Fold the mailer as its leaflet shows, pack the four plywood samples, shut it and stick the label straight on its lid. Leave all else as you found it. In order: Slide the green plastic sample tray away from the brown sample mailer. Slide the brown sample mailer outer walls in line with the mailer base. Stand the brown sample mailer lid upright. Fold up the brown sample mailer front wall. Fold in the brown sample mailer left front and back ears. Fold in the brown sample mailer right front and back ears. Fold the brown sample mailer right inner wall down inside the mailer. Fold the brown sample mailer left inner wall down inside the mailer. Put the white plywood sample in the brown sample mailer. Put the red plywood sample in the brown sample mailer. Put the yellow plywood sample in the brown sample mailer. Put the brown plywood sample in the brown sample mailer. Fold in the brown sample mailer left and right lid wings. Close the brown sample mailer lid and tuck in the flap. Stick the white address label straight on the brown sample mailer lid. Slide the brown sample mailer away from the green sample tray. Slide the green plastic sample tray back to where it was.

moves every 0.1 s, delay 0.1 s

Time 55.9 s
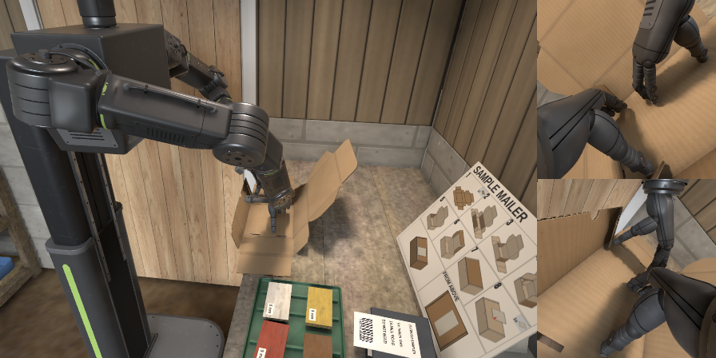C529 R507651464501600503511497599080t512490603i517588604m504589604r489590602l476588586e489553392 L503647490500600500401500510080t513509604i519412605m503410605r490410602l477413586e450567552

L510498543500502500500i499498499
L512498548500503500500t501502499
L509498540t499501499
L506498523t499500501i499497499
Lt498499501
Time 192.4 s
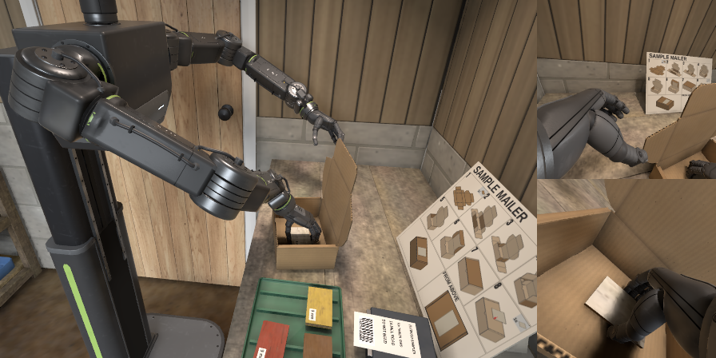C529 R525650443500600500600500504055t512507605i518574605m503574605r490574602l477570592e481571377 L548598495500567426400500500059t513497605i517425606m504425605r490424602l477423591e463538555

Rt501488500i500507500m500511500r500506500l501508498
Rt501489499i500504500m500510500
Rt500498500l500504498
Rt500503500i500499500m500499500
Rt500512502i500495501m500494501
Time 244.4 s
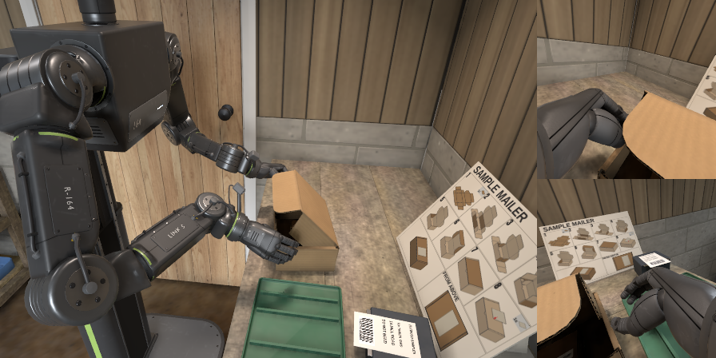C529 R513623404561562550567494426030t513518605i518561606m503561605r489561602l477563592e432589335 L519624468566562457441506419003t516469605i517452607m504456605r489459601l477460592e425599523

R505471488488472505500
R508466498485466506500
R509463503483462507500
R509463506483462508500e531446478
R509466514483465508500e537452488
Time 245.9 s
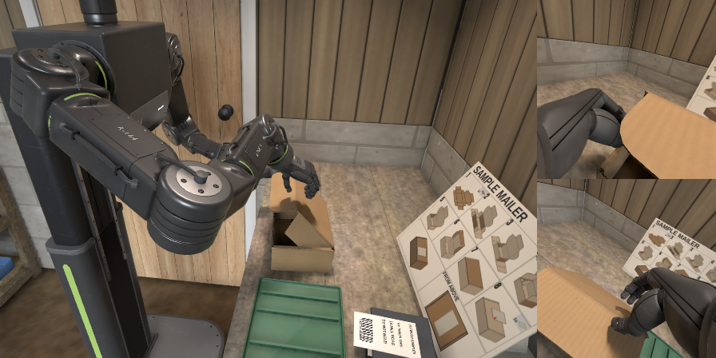C529 R520602431499596528600500505030t513518605i518561606m503561605r489561602l477563592e476558343 L519624469566562457442506419002t516469605i518452607m504456605r489459601l477460592e425599523

R499500499500500500500
hold
hold
R499501509500503500500t500497500i500502500m500503500r500503500l500503500
R499503517500505500500t500491500i500508500m500508500r500509500l500507500
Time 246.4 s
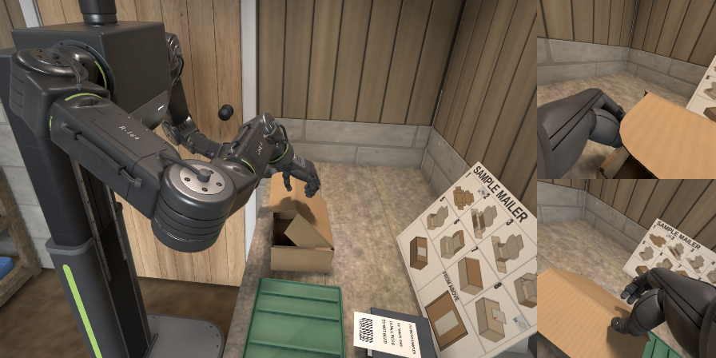C529 R520602431498596528600500505030t513518605i518561606m503561605r489561602l477563592e476558344 L519624468566562457441506419002t516469605i518452607m504456605r489459601l477460592e425599523

R498505523500507500500t500486500i500513500m500514500r500513500l500513499e513503524
R498507522500506500500t500483500i500517500m500516500r500516500l500515498e514497523
R498509516500505499500m500512500r500512500e510497517
R497511509l500505498
R497512503l500502499
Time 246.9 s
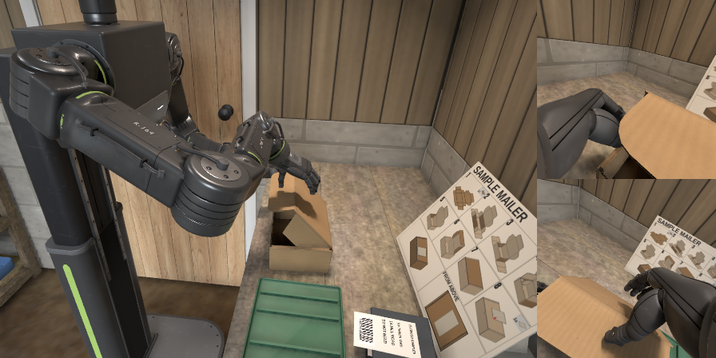C529 R519605439501596528600500496067t513500605i518580606m503579605r489580602l477580590e481559352 L519624468566562457441506419002t516469605i518453607m504456605r489459601l477460592e425599523

R497513500
R497509500l500500501
R498505500
Rl499500500
Rl499501500
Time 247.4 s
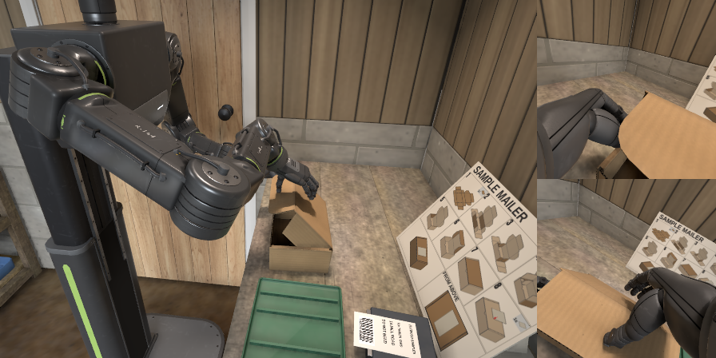C529 R519609440501596528600500496069t513498605i518580606m503580605r489581602l477579590e480561354 L519624468566562457441506419002t516469605i518453607m504456605r489459601l477460592e425599523

hold
Rl500502499 Lt499495499i500505499
Lt500498500i500501500
Rt499499500 Lt500501500i500499500m500499500
Lt500501500m500498500r500498500l500498500
Lt500502499i500499500m500497500r500497500l500497500
Rt499500500 Lt500502499i500496500m500497500r500496500l500496500
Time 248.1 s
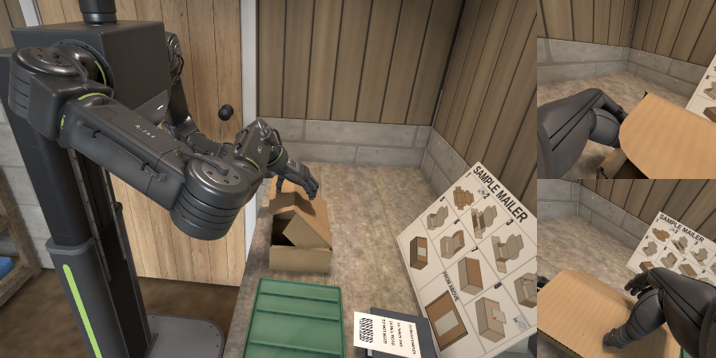C529 R519609440501596528600500496070t513498605i518580606m503580605r489581602l477581589e480561354 L519624468566562457441506419004t516471605i518452607m504455605r489459601l477460592e425599523

Lt499505500i499492500m500494500r500492500l500494500
Lt498510500i500484497m500489500r500486501l499483500
Rt500501500 Lt497511500i500483497m500488500l500485500
Lt498507500i501491497r500490500
Lt498502500i500498500r500494500l501493499
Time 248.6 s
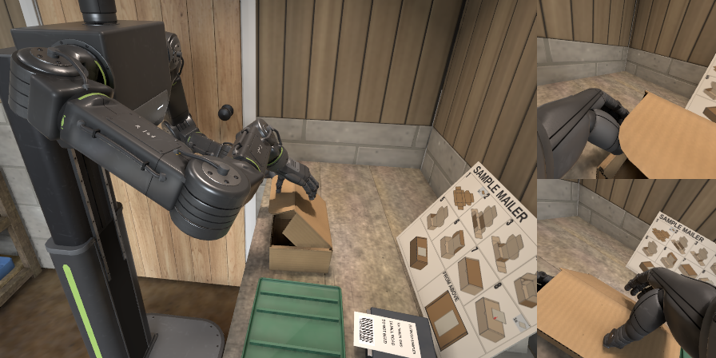C529 R519609440501596528600500496070t513497605i518580606m503580605r489581602l477581589e480561354 L519624468566562457441506419025t515480605i517440606m503444605r489445602l476444592e425599523

Lt499500500i500502501
Li500502500
hold
Rt499501500 L497499500i500501500
L492499504
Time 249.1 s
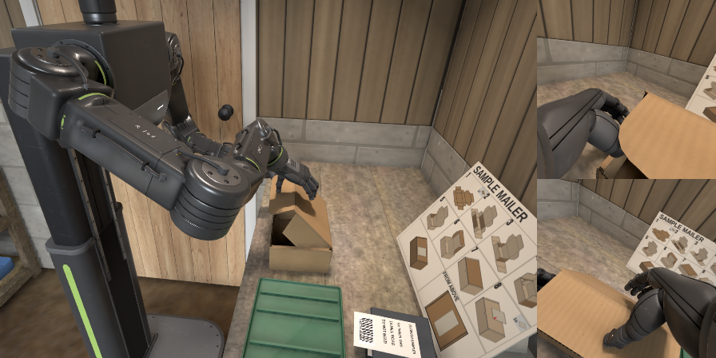C529 R519609440501596528600500496070t513498604i518580606m503580605r489581602l477581589e480561354 L519624468566562457441506419030t513482605i517439605m503440605r489439602l477437591e425599523

L486500509
L480500518
L477500527
Rt499502500 L480497539
R499501500 L486495545e488467541
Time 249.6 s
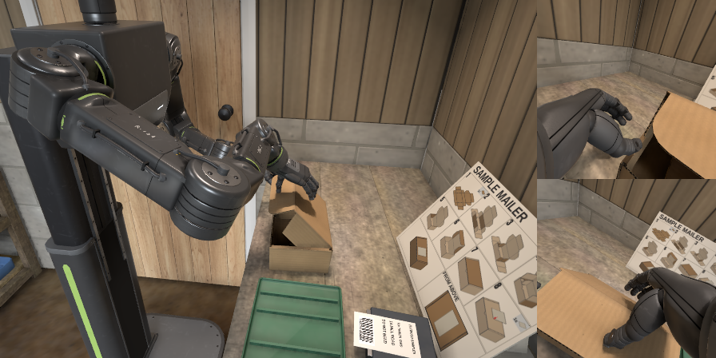C529 R519609440501596528600500496070t513498604i518580606m503580605r489581602l477581589e480561354 L512624475566562457441506419030t513482605i517439606m503440605r489439602l477437591e419595529

R498506500 L492494540e495469536
R498513500 L496496528
R498519499500500498500t500501500 L498497514
R499521499500500497500
R501521499500500495500
